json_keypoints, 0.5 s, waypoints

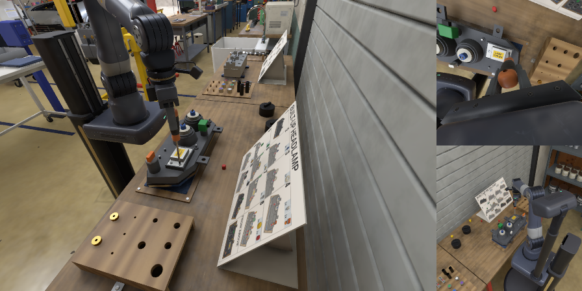R 400 -254 1113, 0 0 -100, 52 -85 0, 32. Base. Camera 649 -701 1417, -20 76 -63, 97 23 -3
{"arm": {"points": [400.2, -254.1, 1232.6, 386.9, -232.0, 1112.6, 413.9, -275.9, 1112.6]}, "base": [0.0, 0.0, 0.000]}

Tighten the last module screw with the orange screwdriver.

{"arm": {"points": [398.9, -256.4, 1231.2, 404.8, -248.2, 1111.2, 393.2, -264.5, 1111.2]}, "base": [0.4, 0.5, 0.000]}
